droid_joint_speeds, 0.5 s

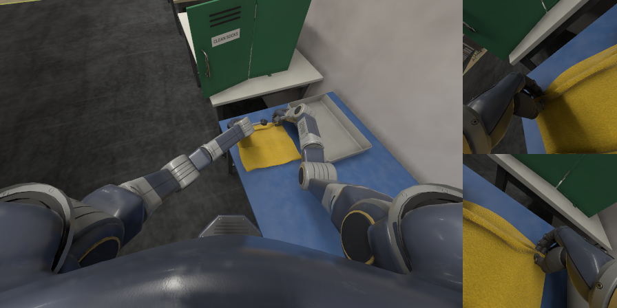R joints 16 42 -11 38 31 -46 -35, 663 -255 15, 2 4 -100, 96 27 3, 5, tips 17 42 121, 21 61 124, 4 62 124, -13 60 121, -27 62 109. L joints -19 43 -38 40 -11 -60 74, 600 -41 16, 3 -3 -100, -96 -27 -2, 3, tips 17 -43 121, 20 -61 124, 4 -61 124, -13 -60 121, -28 -61 109. Torso joints 674. Base. Head 0 62. Camera 97 0 716, 47 0 -88, 0 -100 0

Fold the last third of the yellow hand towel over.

[0.02, -0.05, 0.00, 0.08, -0.01, -0.03, 0.01, 1.00, 0.000, 0.005, -0.003, 0.001, -0.006, -0.001, 0.000, -0.006, 0.000, 0.000, -0.005, 0.000, 0.000, -0.005, 0.000, 0.00, -0.03, 0.00, 0.05, -0.01, -0.03, 0.01, 1.00, 0.001, -0.006, 0.000, 0.001, 0.004, -0.001, 0.000, 0.003, -0.001, 0.000, 0.002, 0.000, 0.002, 0.003, 0.000, 0.000, 0.000, 0.000, 0.000, 0.00, 0.00]
